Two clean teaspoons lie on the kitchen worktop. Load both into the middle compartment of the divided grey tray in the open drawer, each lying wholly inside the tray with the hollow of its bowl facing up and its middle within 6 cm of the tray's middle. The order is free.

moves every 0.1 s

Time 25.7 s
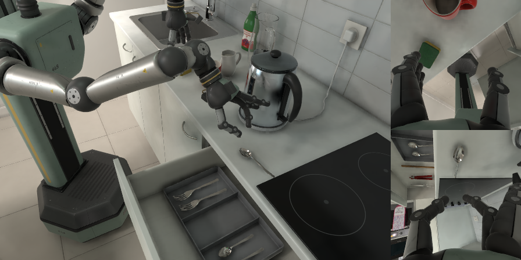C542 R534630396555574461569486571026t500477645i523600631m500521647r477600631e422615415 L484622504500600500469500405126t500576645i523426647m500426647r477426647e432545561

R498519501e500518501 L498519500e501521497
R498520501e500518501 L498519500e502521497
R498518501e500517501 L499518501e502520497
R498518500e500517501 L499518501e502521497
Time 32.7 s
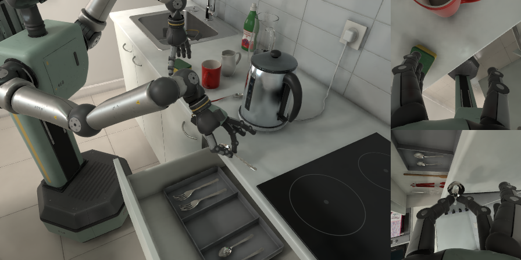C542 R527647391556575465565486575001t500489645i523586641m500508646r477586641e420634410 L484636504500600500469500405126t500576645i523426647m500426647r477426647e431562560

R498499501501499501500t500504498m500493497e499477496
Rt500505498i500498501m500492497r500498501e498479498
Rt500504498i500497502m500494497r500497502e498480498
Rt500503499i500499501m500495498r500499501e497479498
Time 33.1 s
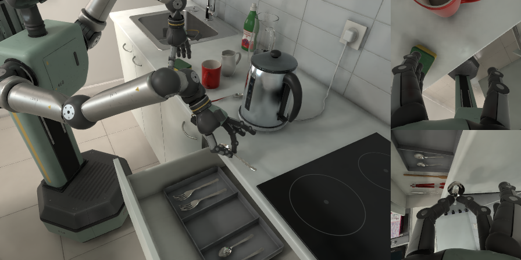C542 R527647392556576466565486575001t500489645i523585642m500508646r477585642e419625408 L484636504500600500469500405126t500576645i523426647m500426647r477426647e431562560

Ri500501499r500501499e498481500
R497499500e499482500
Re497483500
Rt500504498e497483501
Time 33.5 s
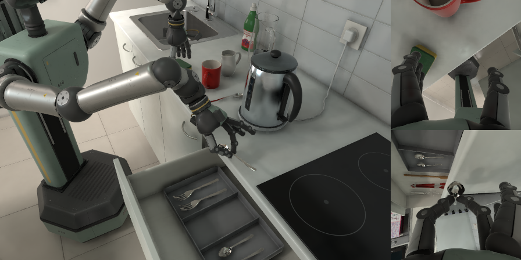C542 R527647391556576466565486575001t500489645i523586641m500508646r477586641e417617407 L484636504500600500469500405126t500576645i523426647m500426647r477426647e431562560

Ri500501499r500501499e499484503
Re499486504
Rt500503499i500501500r500501500e499485505
R498499501e500486505
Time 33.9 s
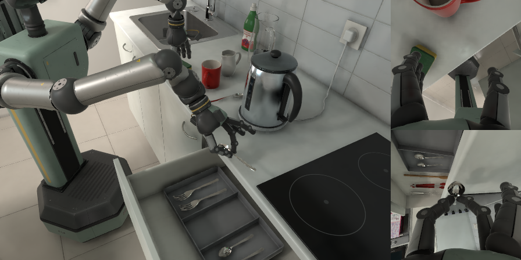C542 R527647391556576466565486575001t500489645i523588640m500508646r477588640e416610407 L484636504500600500469500405126t500576645i523426647m500426647r477426647e431562560

R498499501500501500500e499487506
Re498486506
Re499487506
Re499487507
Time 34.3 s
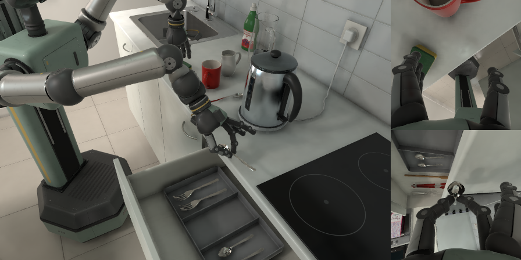C542 R527647391556576465565486575001t500489645i523588640m500508646r477588640e415604408 L484636504500600500469500405126t500576645i523426647m500426647r477426647e431561561

R498499501e498487507
Re498488507
Re499488508
Re499488508
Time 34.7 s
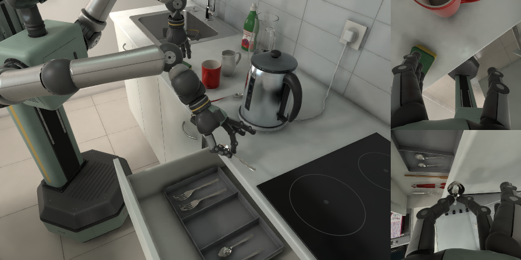C542 R527647391556576466565486575001t500489645i523588640m500508646r477588640e413598410 L484636504500600500469500405126t500576645i523426647m500426647r477426647e431562560

Re499487509
R498499500e499488510
Re500494507
hold
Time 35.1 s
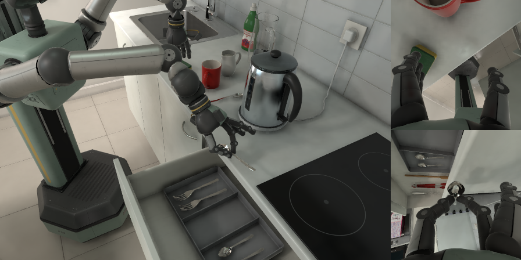C542 R527647391556576466565486575001t500489645i523588640m500508646r477588640e412592413 L484636504500600500469500405126t500576645i523426647m500426647r477426647e431562560

hold
hold
R493500496500496502500
R487499491499491504500
R481498485499487505500
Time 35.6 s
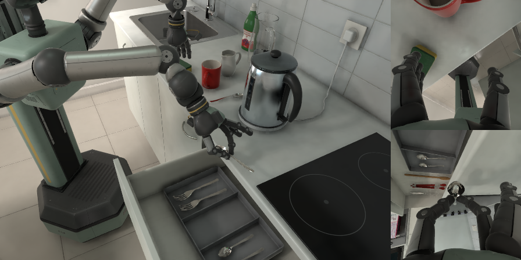C542 R525647390555577469560489579001t500489645i523588640m500508646r477588640e409591409 L484636504500600500469500405126t500576645i523426647m500426647r477426647e431562560

R478498483499484506500
R477501482499483505500e483502471
R477503482499483505500t500505498i500499501m500493497r500499500
R479513482500483504500t500506498i500497502m500492497r500497502
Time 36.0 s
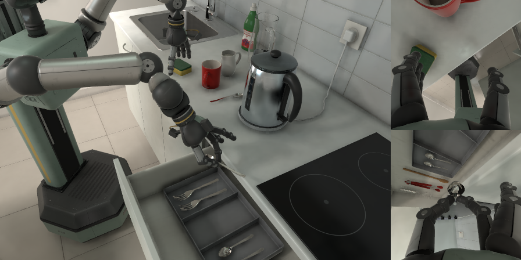C542 R515648382555581481539495592001t500489645i523588640m500508646r477587640e400590396 L484636504500600500469500405126t500576645i523426647m500426647r477426647e431562560

R482522483502483503500t500507497i500496502m500491496r500495503
R487536486503486503500t500505498m500492497r500494503
R494546491504489502500t500504498i500497501m500493497r500497502
R499552495505491501500t500503499i500498501m500495498r500498501
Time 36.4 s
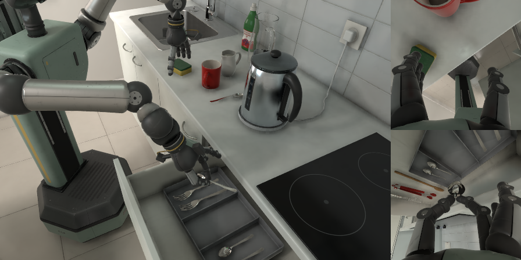C542 R510663376554584496519492598000t500490644i523583643m500508646r477582643e395598386 L483636504500600500469500405126t500576645i523426647m500426647r477426647e431562560

R503551496505492500500i500501499r500502499
R506551499505493500500i500503498r500504498e512530499
R509549502504495499500i500504498r500505497
R515547507503497499500t500504498m500494497
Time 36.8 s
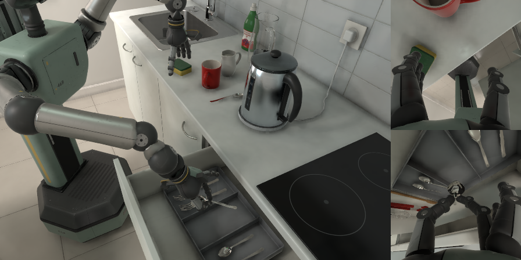C542 R513686375554584508509485599001t500489645i523585641m500508646r477585642e399610385 L484636504501600500469500405126t500576645i523426647m500426647r477426647e431562560

R519544509502498499500t500505498i500500501m500493497r500500499
R518536510t500504498i500499501m500494498r500499500
R513526508501499500500t500505498i500498501m500493497r500498501
R506512505t500504498i500499500m500494497r500498501
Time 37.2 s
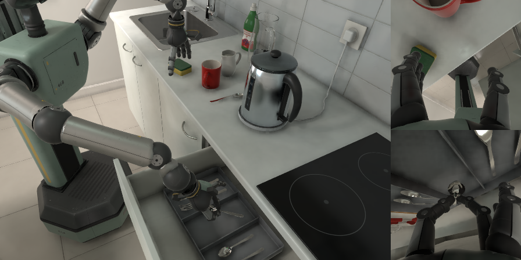C542 R520703379553584512506482598001t500489644i523585642m500508646r477585641e408623392 L484636504500600500469500405126t500576645i523426647m500426647r477426647e431562560

R501502502t500503499i500501499m500495498r500500501
Rr500502499
Ri500502499r500503498
Ri500502499
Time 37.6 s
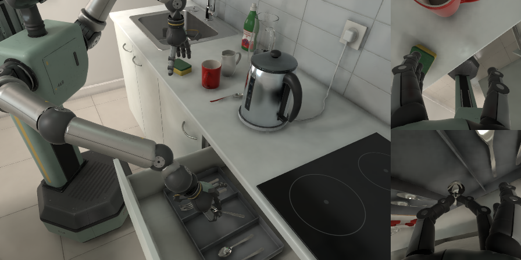C542 R521704379554584512506482598001t500489645i523586641m500508646r477586641e409624393 L484636504501600500469500405126t500576645i523426647m500426647r477426647e431562561

hold
hold
R499498501
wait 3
R502504501
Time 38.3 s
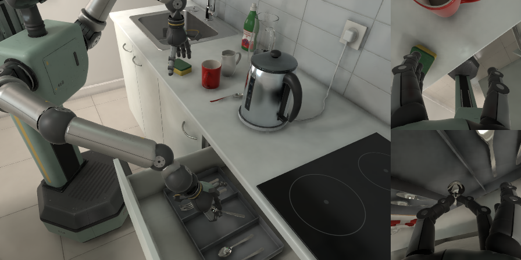C542 R521704379554584512506482598001t500489645i523587640m500508646r477587640e409624393 L484636504500600500469500405126t500576645i523426647m500426647r477426647e431562560

R505509502500499499500
R506514503500498500500
R505515503499498500500
R502515503
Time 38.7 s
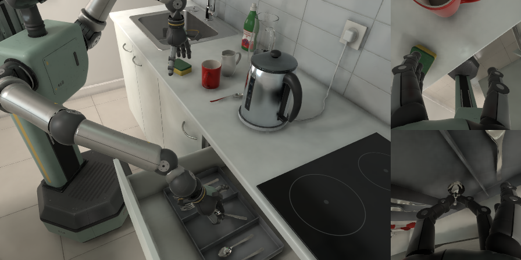C542 R524710380553584513504483598001t500489645i523587640m500508646r477587640e413631398 L484636504500600500469500405126t500576645i523426647m500426647r477426647e431562560

R499513501
R499510501
R499507501
hold
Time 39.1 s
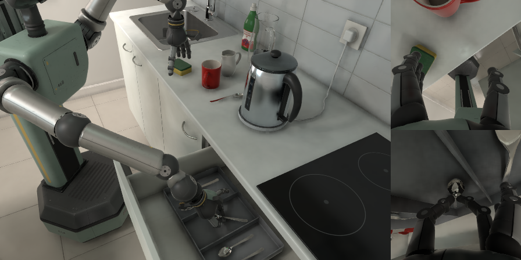C542 R525715380554584513503483598001t500489645i523587640m500508646r477587640e414635400 L484636504500600500469500405126t500576645i523426647m500426647r477426647e431562560

hold
Rr500501500
Ri500501499
Rt500502499m500496499
Rt500501500i500501500m500499500r500499500
Rt500499500i500500501m500501500
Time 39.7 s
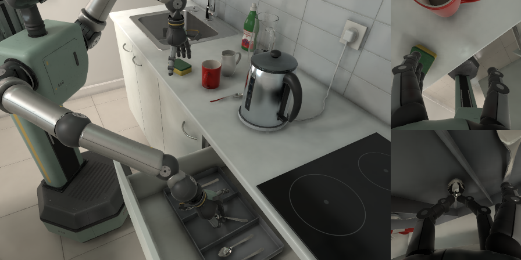C542 R525715380554583512504483598001t500489644i523588640m500509647r477588640e414635400 L484636504500600500469500405126t500576645i523426647m500426647r477426647e431562560

Ri500499501
Rt500498500
Ri500501499m500501499
Rt500495500i500500499m500503499
